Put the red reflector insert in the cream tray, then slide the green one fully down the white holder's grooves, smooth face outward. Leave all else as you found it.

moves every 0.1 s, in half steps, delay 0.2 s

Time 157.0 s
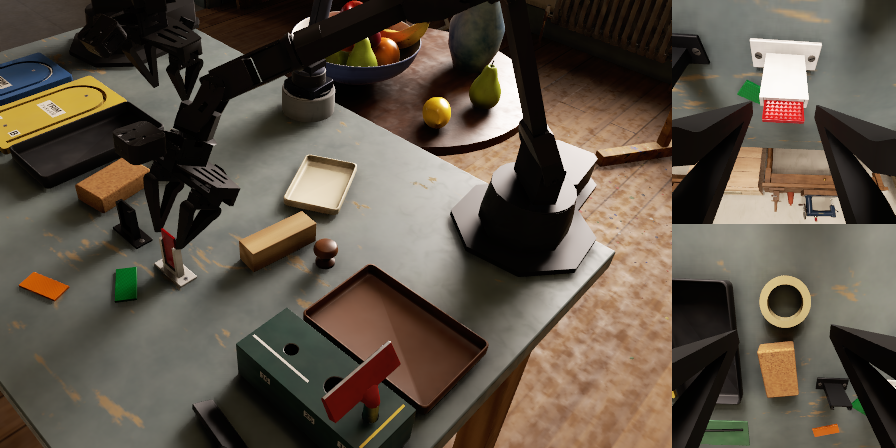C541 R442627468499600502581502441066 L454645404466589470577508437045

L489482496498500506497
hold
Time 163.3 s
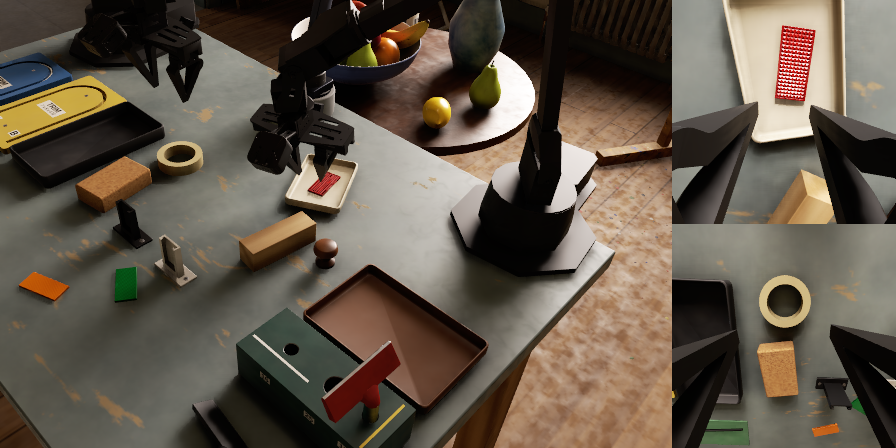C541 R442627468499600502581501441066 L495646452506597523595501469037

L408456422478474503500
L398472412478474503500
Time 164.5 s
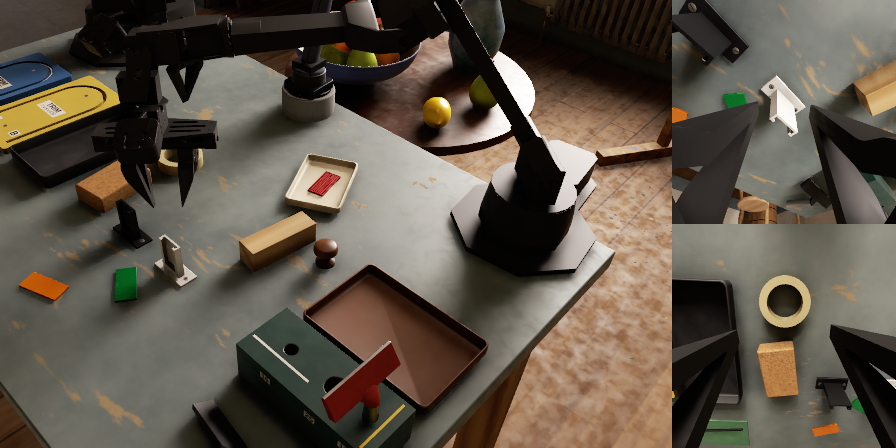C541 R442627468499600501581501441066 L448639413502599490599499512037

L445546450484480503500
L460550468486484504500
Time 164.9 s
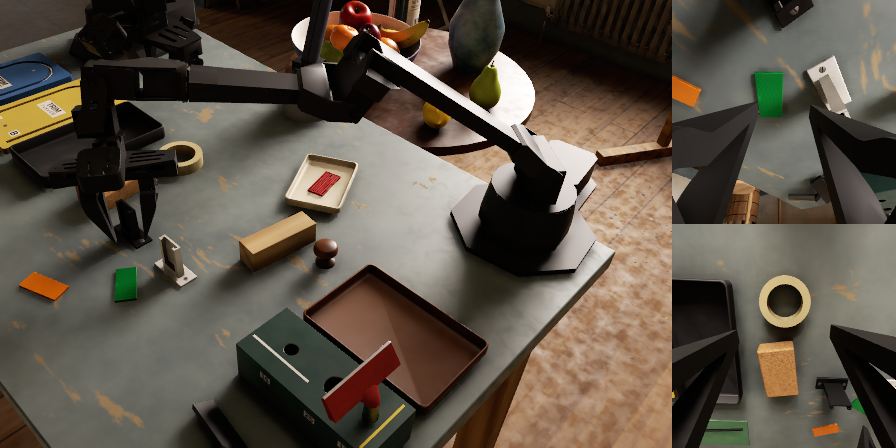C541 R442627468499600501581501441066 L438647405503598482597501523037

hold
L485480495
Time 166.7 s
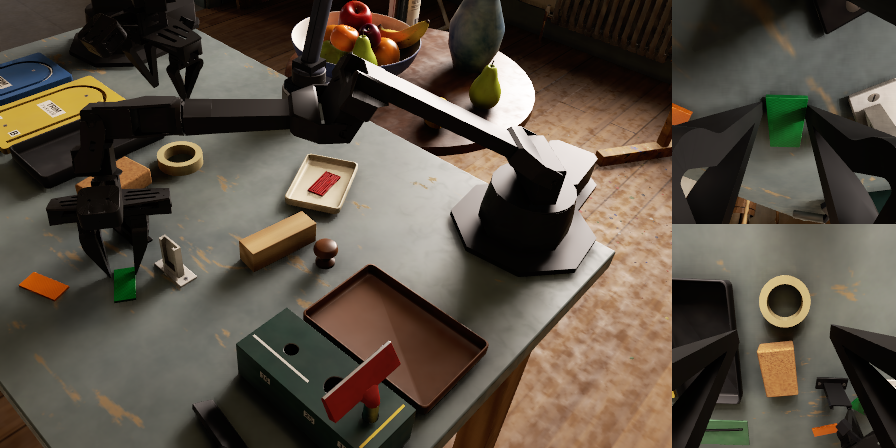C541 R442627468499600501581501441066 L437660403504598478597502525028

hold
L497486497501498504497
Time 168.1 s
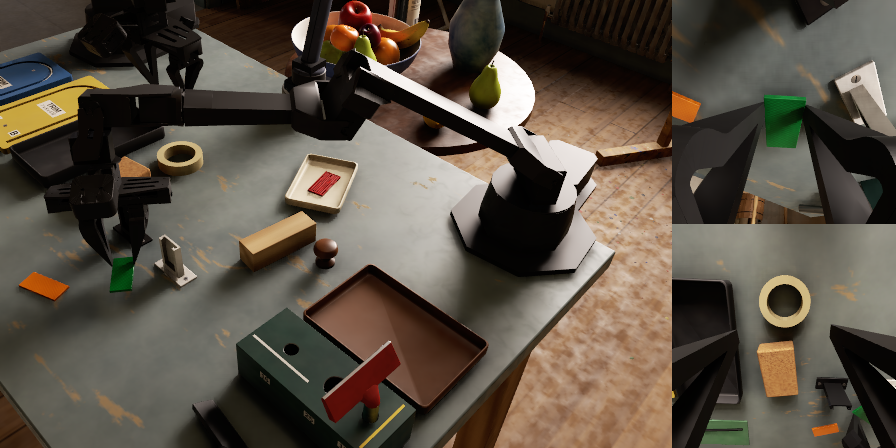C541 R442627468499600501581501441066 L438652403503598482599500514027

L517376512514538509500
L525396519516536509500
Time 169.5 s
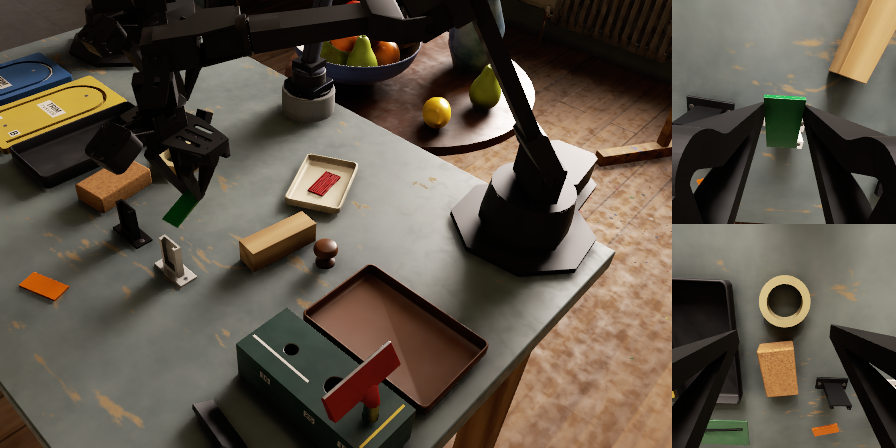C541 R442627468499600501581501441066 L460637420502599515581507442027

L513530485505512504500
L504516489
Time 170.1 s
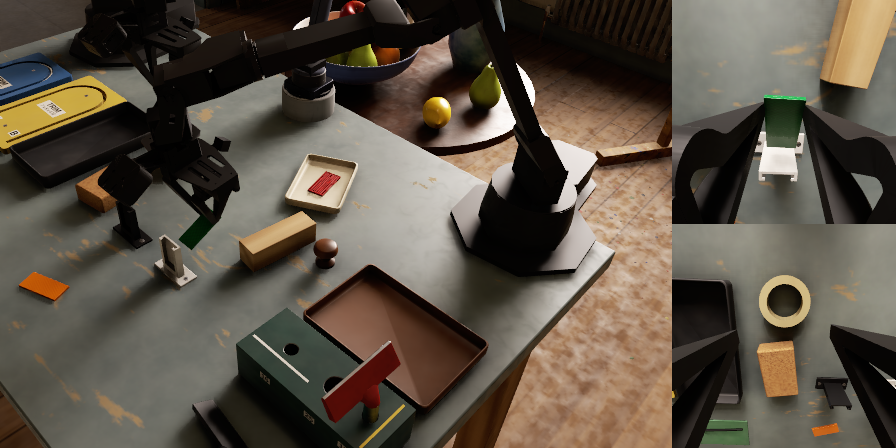C541 R442627468499600501581501441066 L464644418504598518576509436027

L483486486499500504500
L475468479492500512500
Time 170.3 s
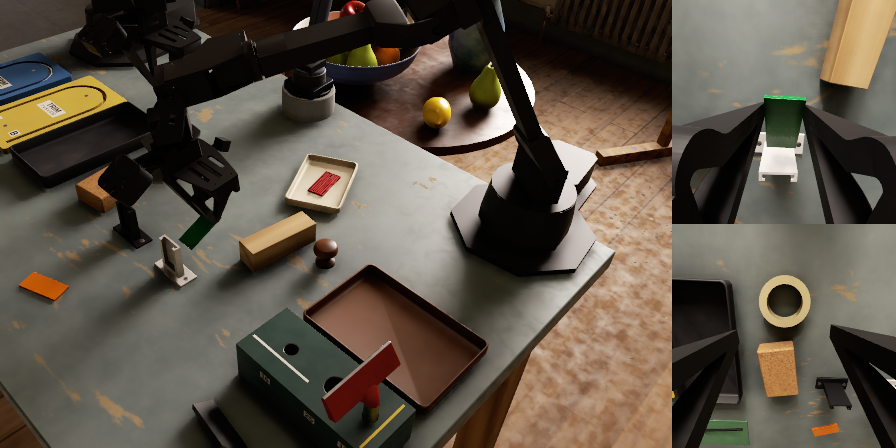C541 R442627468499600501581501441066 L464644418504598518576509436027

L470446476484498522500
L471438474476498528500
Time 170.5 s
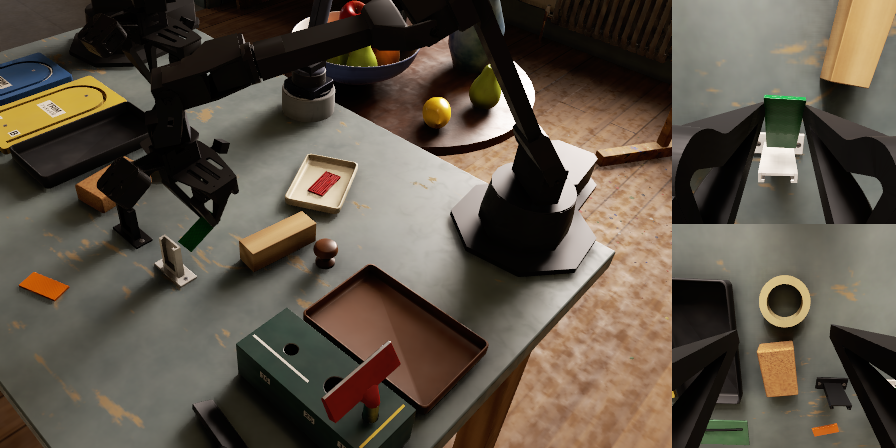C541 R442627468499600501581501441066 L463644417504598518576509436027

L471428472470496532500
L474428470467498536500
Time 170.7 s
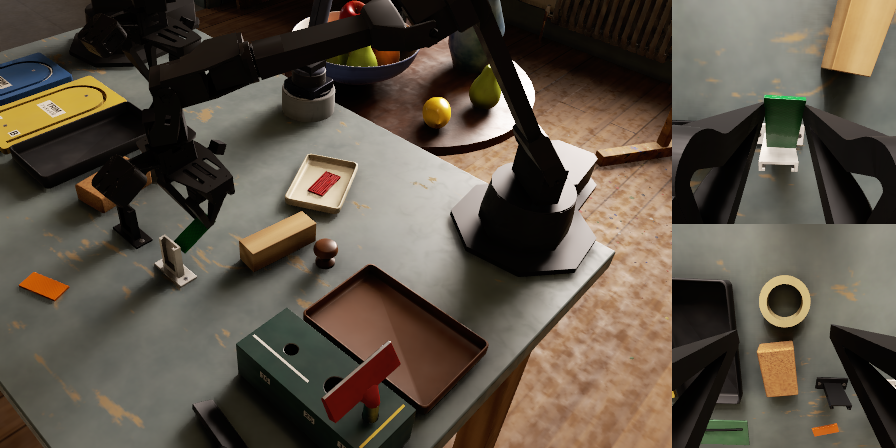C541 R442627468499600501581501441066 L461643415500599513576509436028

L473434466465496537500
L474440464465496537500
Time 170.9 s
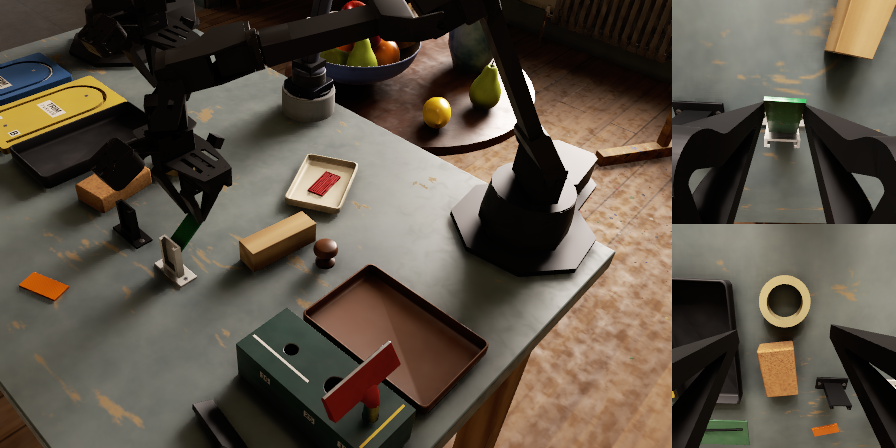C541 R442627468499600501581501441066 L459639413492600505576509436028

L473440466465496535500
L478438472471498531500
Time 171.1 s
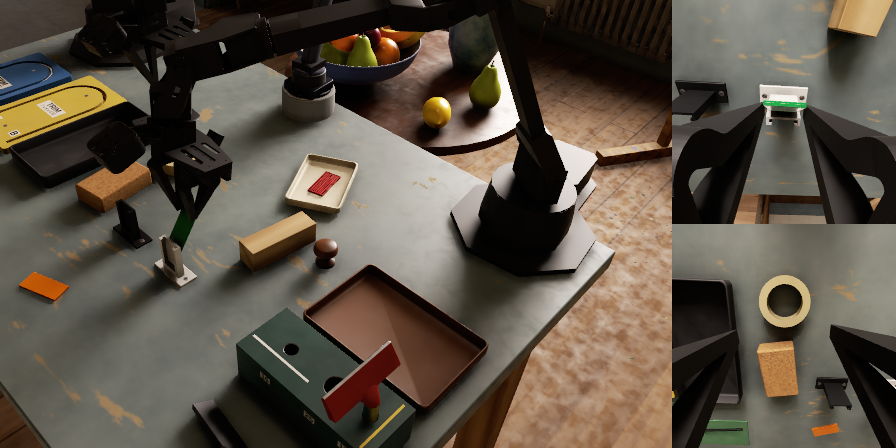C541 R442627468499600501581501441066 L457637411484599496576510436028

L482430477479498527500
L485424480491500522500
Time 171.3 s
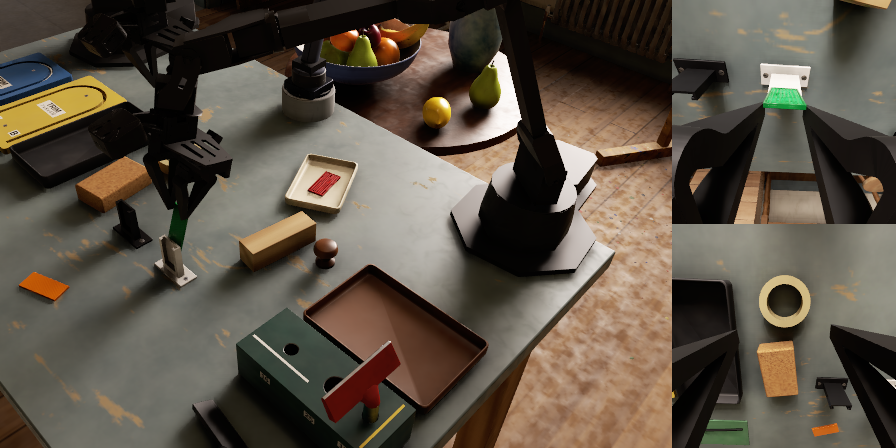C541 R442627468499600501581501441066 L455635409477597488576510436028

L485422480504500520500
L487440477516502516500
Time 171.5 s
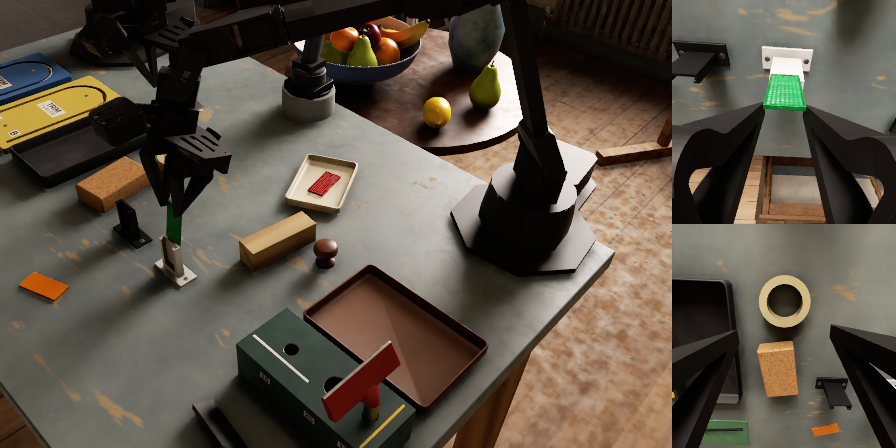C541 R442627468499600501581501441066 L454632408473595485576511436028

L487458475525500514500
L489470475529500514500
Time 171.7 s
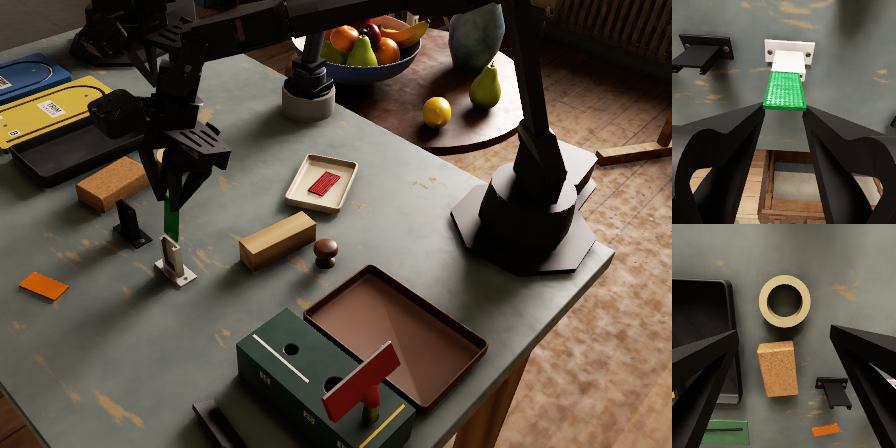C541 R442627468499600501581501441066 L454630407471595488575515435028

L490480480527500513500
L492490485520500511500
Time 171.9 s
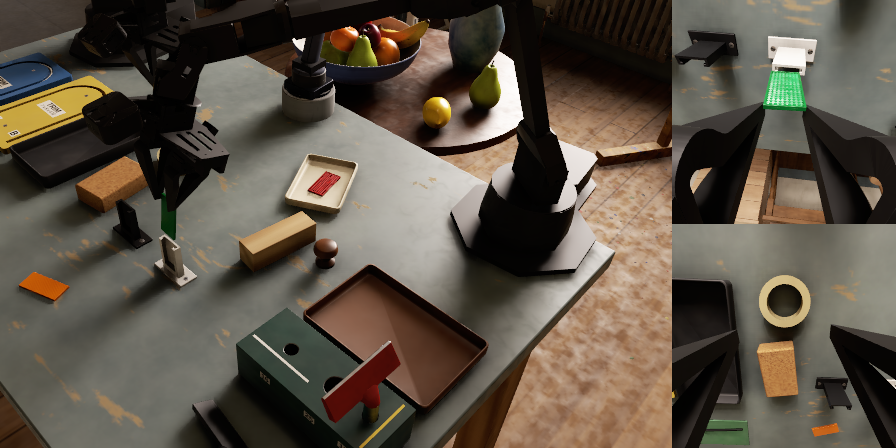C541 R442627468499600501581501441066 L453628405469595496574522436028

L494492492512498508500
L495492496
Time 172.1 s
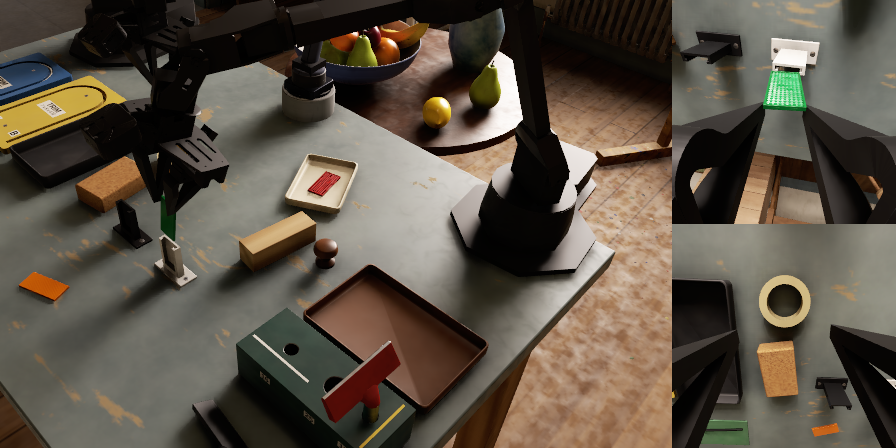C541 R442627468499600501581501441066 L453629403467594503573527438028

hold
hold
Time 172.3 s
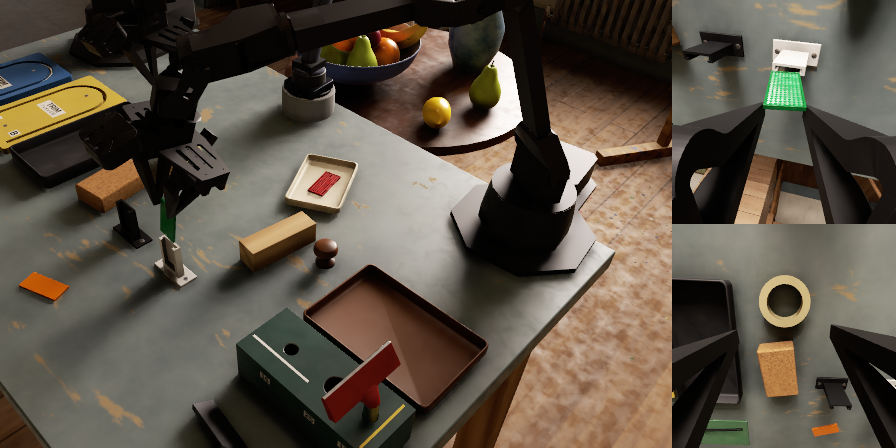C541 R442627468499600501581501441066 L453629403466594505574530439027

hold
L496496494501500503505
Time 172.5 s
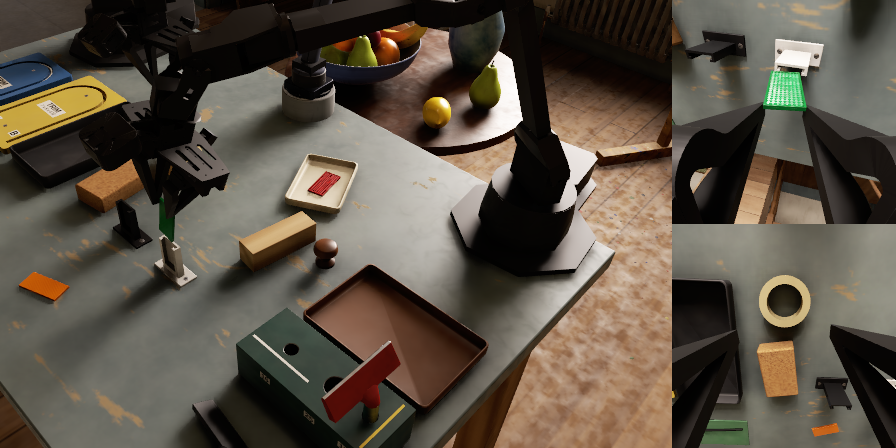C541 R442627468499600501581501441066 L453629403466594505574530439027

L492498493501502503500
L490502491503502503500
L490498491
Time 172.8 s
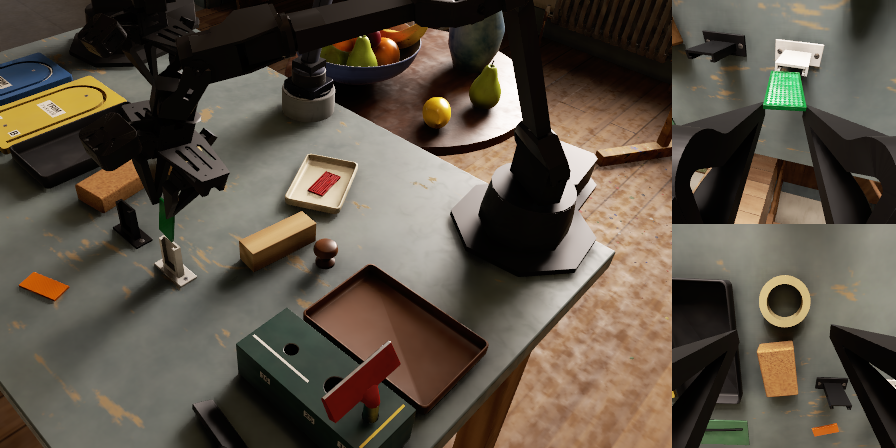C541 R442627468499600501581501441066 L453629403466594505574530439027

L496484494
L501470498499500508500
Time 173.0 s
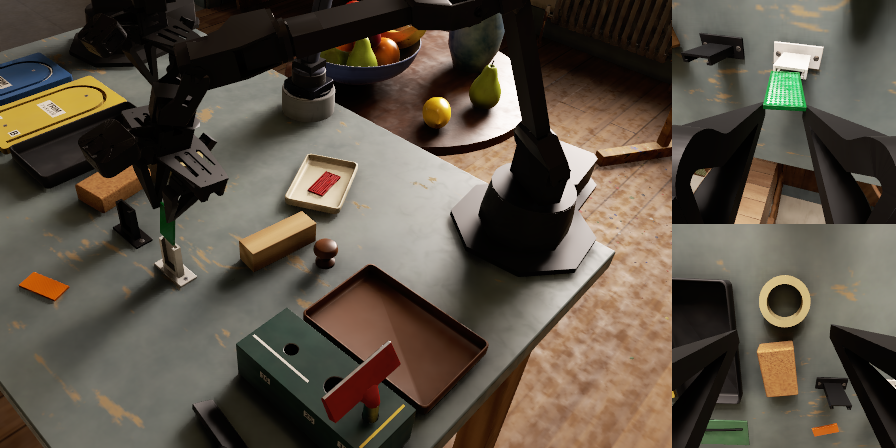C541 R442627468499600501581501441066 L453631403467594507573530439027

L506468496
L506472494496500507500
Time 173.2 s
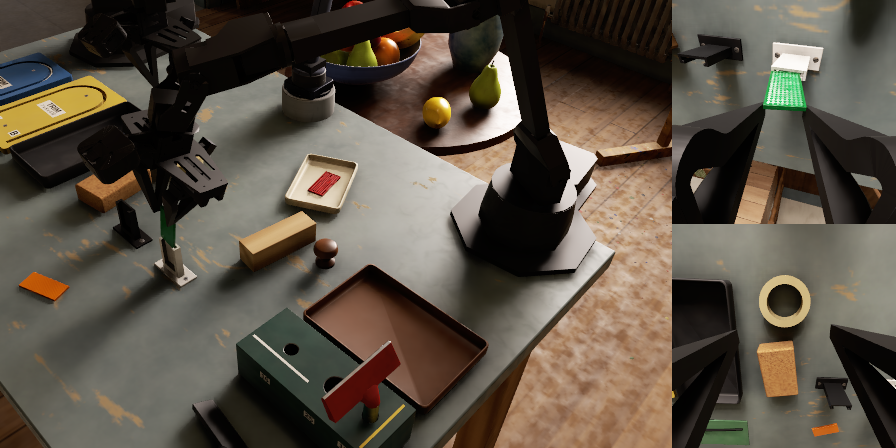C541 R442627468499600501581501441066 L453631402467594507573531439027

L501486496490500497500
L492502504483502486500
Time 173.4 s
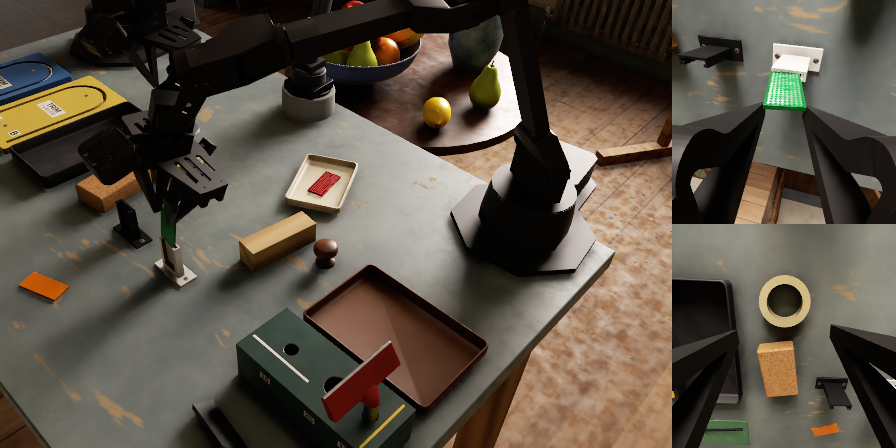C541 R442627468499600501581501441066 L453632402467594508573531439027

L486512510478504476500
L482518511477504474500
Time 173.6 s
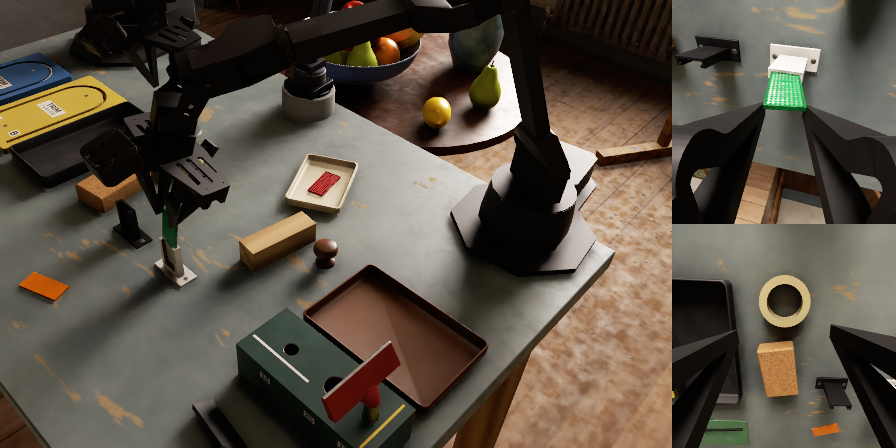C541 R442627468499600501581501441066 L454632403468595506574529439027

L485512508483502480500
L489500503489502490500
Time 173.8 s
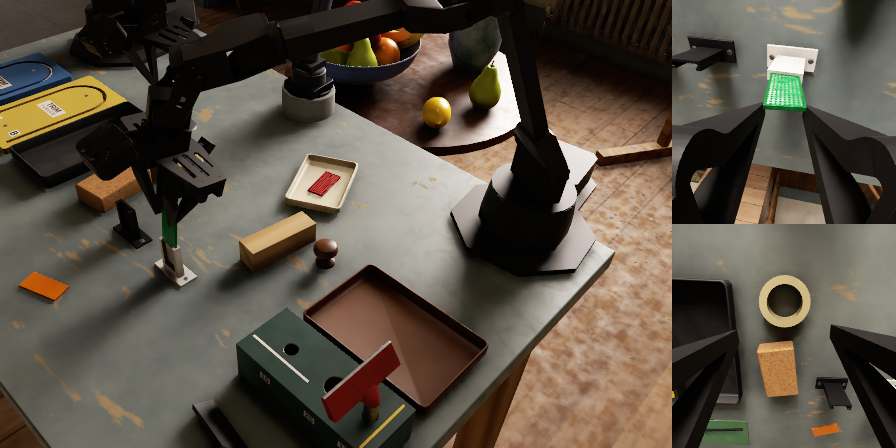C541 R442627468499600501581501441066 L453634404475597501575520437027

hold
hold
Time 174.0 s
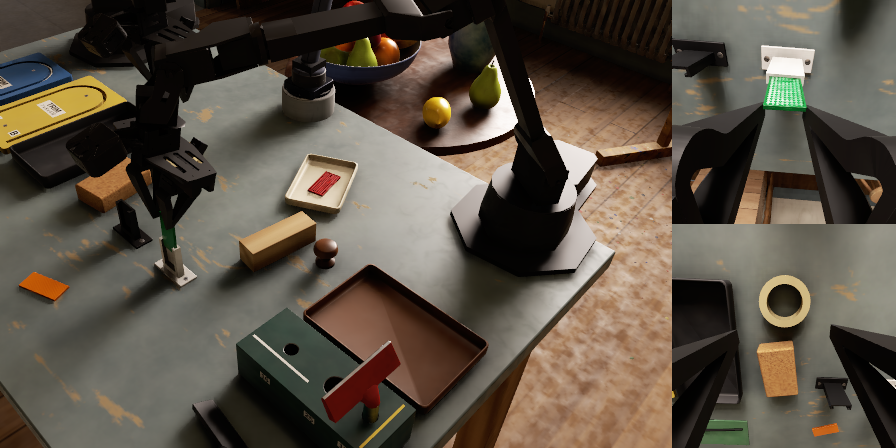C541 R442627468499600501581501441066 L452637405482598497576512436027

L494494498499500504500
L496506499
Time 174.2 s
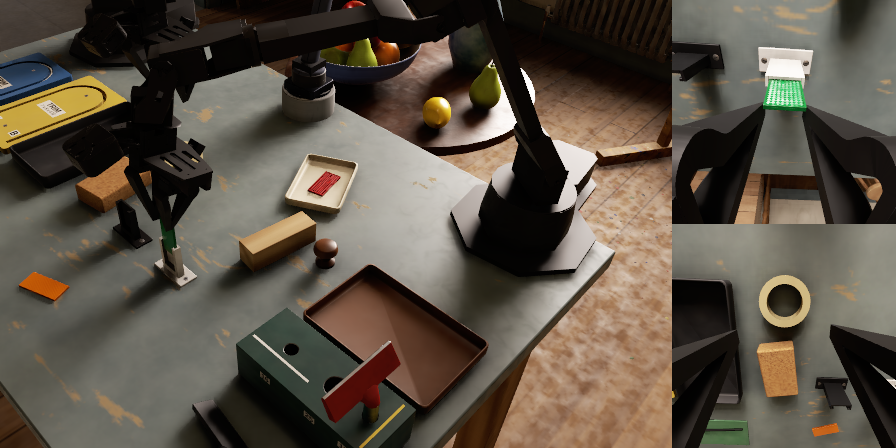C541 R442627468499600501581501441066 L452637405483598496575510435027

L497516497499500502500
L499524497499498502500
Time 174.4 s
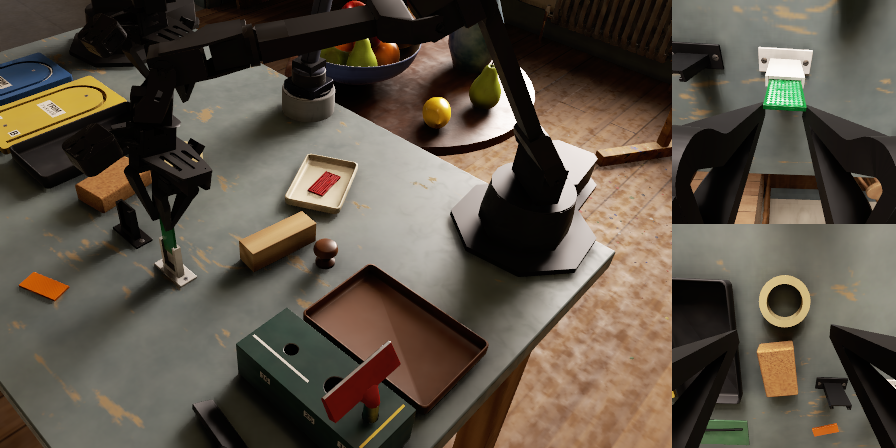C541 R442627468499600501581501441066 L452637405483598495575510435027

L499524497
L499522496
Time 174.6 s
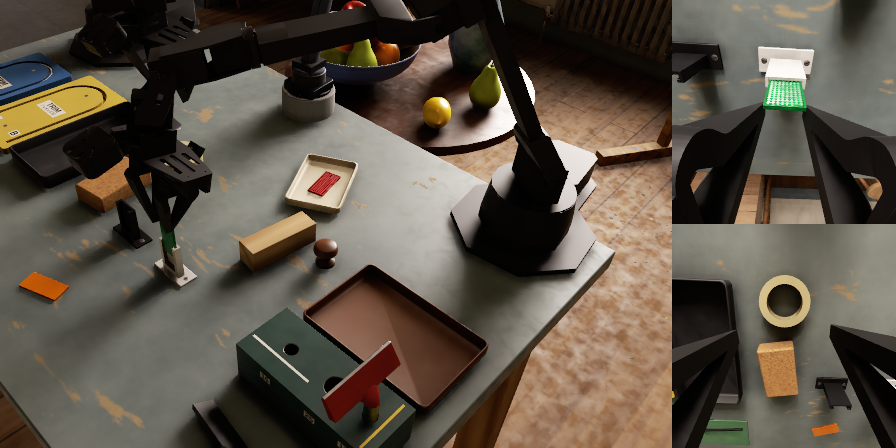C541 R442627468499600501581501441066 L452639405483598495575510435027

L499516497
L499510497
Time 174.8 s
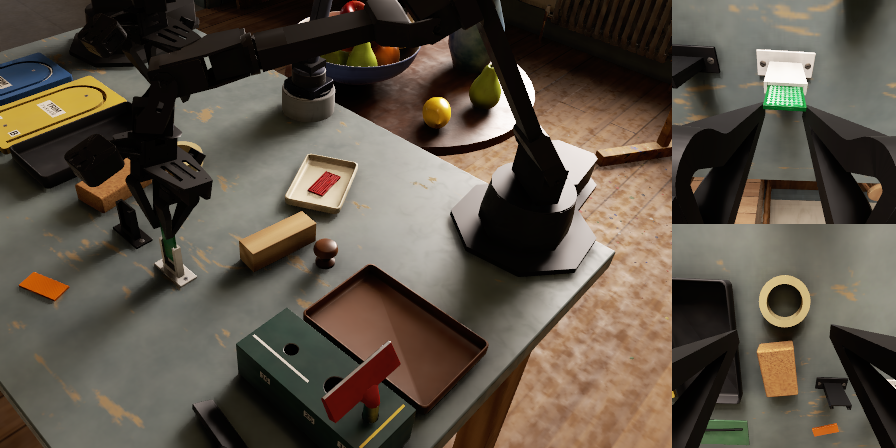C541 R442627468499600501581501441066 L452641405483598495576510435027

hold
hold
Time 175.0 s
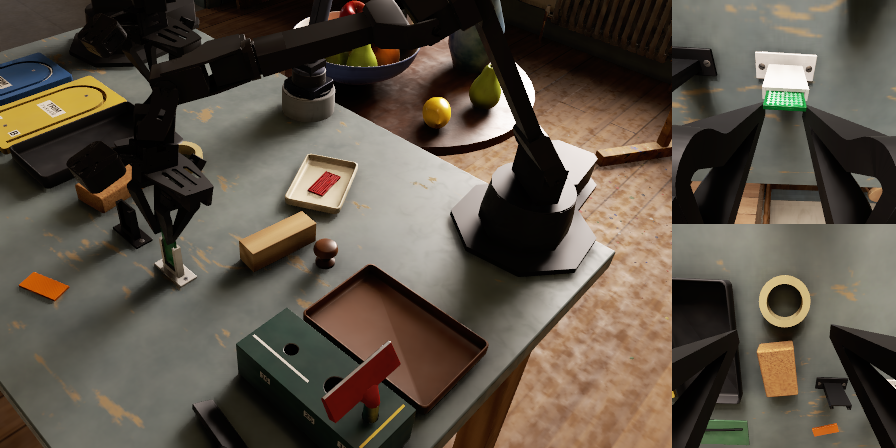C541 R442627468499600501581501441066 L452643405483598495576510435027

L499500497499500502519
hold
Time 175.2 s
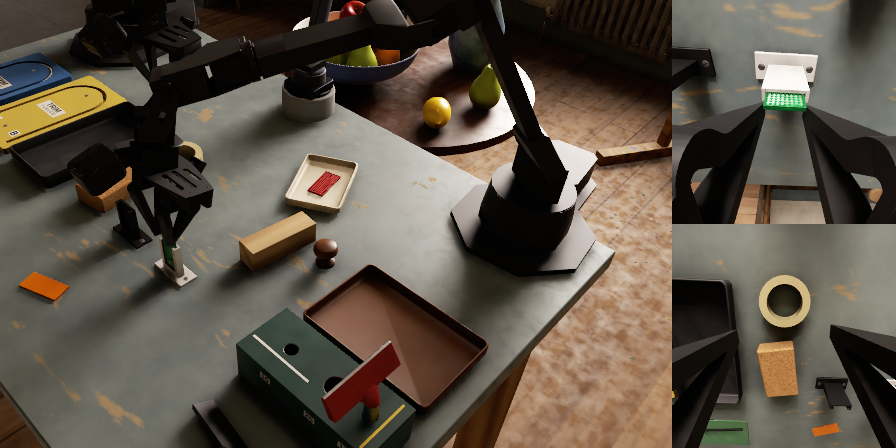C541 R442627468499600501581501441066 L452643404483598495576510436027

hold
hold
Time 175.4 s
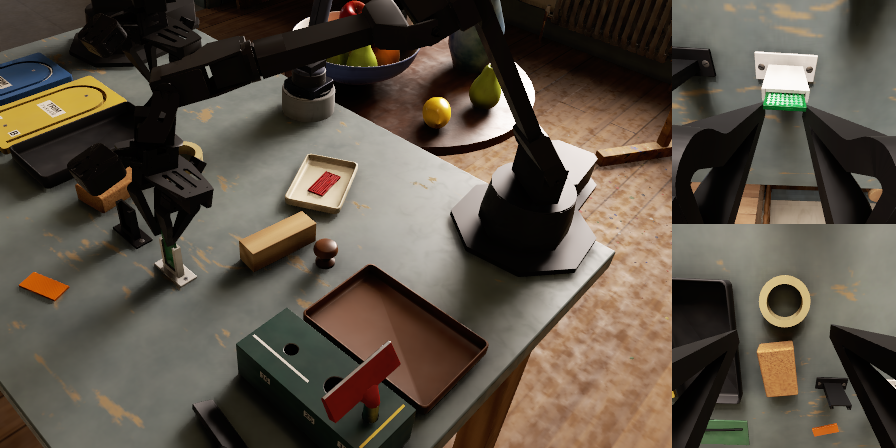C541 R442627468499600501581501441066 L452644404483598495576510436036

hold
hold
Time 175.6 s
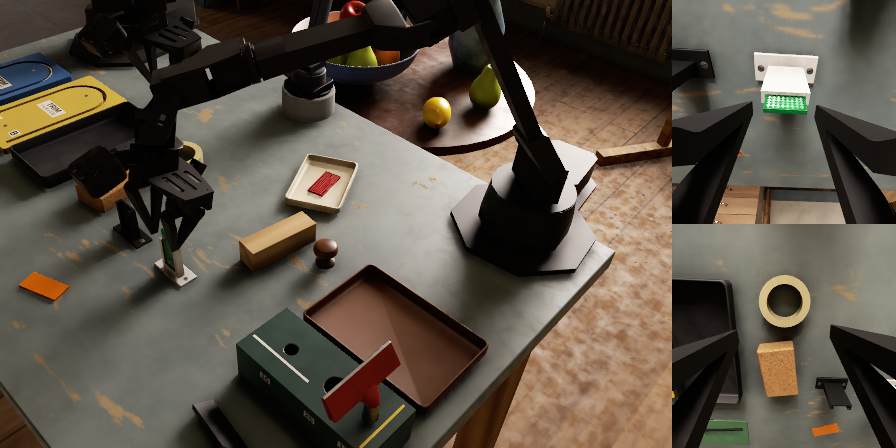C541 R442627468499600501581501441066 L452644404483598495576510436046

L498488499
L496460501498500506500
L496430505497502510500
L505408512
L513388523499502510500
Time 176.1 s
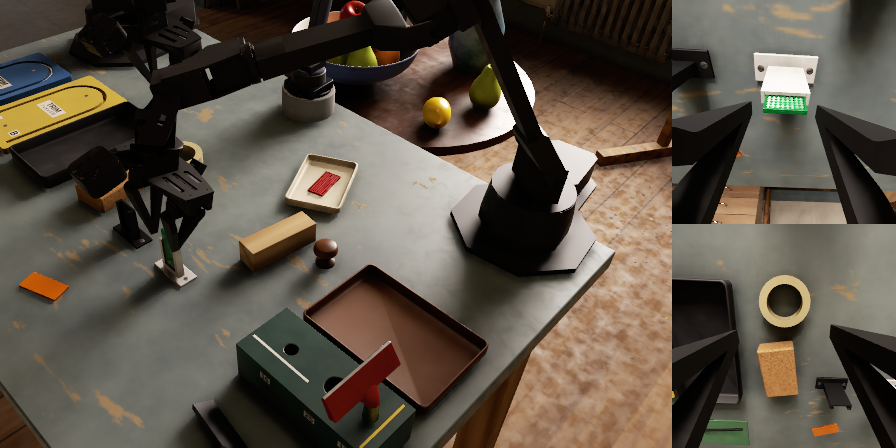C541 R442627468499600501581501441066 L452644405484599495576510436046

L526384536
L538392546
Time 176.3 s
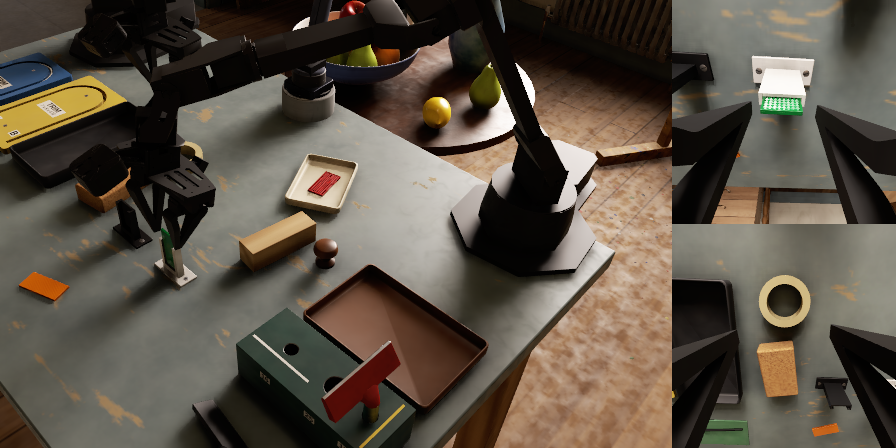C541 R442627468499600501581501441066 L453640405483598495576510435046

L541408547
L536422543498502506500
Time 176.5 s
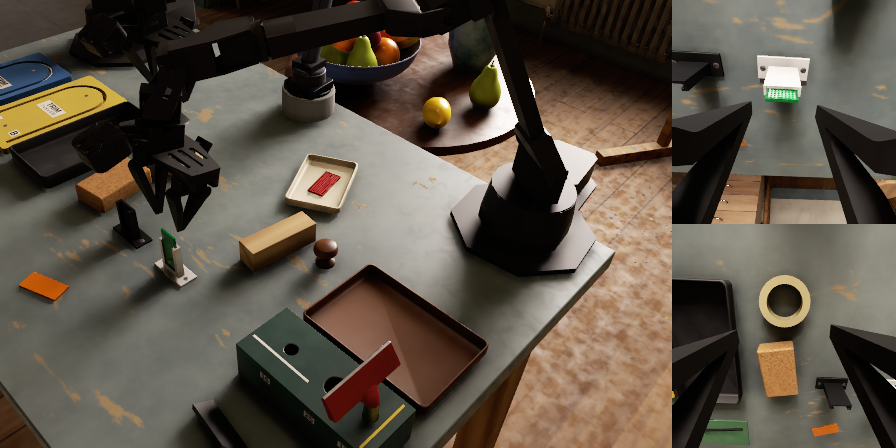C541 R442627468499600501581501441066 L455633408483598496575510435046

L526442530
hold
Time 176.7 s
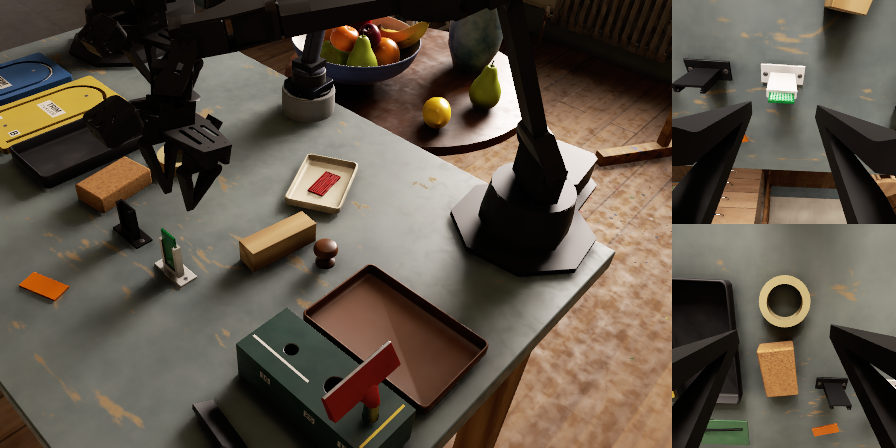C541 R442627468499600501581501441066 L459628412482598496575511435046

hold
hold
